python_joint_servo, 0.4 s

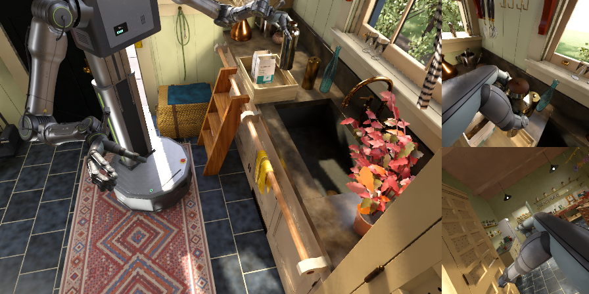R joints 2 36 117 -35 -41 127, 660 -499 1190, 97 17 -17, 23 -87 44, 114, tips 18 -13 147, 25 124 148, 5 125 149, -15 125 145, -33 123 122. L joints 17 52 111 4 -105 120, 619 649 1154, 63 17 -76, 24 -97 -1, 78, tips 18 -11 148, 25 -106 149, 5 -108 149, -15 -101 145, -33 -104 130. Torso joints 882. Camera 1153 -748 1798, -39 56 -73, 81 58 1
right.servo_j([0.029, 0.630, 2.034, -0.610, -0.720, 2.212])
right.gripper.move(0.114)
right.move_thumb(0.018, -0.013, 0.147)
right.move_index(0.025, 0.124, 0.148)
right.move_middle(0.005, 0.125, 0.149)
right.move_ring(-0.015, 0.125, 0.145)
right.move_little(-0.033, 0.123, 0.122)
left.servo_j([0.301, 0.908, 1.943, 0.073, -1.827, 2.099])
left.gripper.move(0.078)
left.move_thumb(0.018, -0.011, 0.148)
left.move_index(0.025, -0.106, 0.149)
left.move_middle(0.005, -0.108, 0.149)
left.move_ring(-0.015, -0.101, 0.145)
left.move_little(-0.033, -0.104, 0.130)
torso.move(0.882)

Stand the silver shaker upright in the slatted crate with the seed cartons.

right.servo_j([0.029, 0.631, 2.033, -0.609, -0.719, 2.213])
left.servo_j([0.154, 1.011, 2.097, 0.276, -1.604, 2.046])
left.gripper.move(0.064)
left.move_thumb(0.019, -0.042, 0.143)
left.move_index(0.025, -0.089, 0.148)
left.move_middle(0.005, -0.097, 0.148)
left.move_ring(-0.014, -0.096, 0.145)
